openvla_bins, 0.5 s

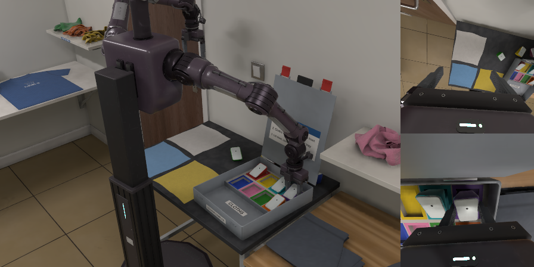R 392 245 1790, 7 87 48, 63 33 -70, 49. L -31 -401 2129, 6 88 48, 73 28 -62, 110. Base. Camera 1137, -6 -88 -48

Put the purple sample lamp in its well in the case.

128 130 129 127 126 129 149 128 128 128 128 128 128 255 128 128 128
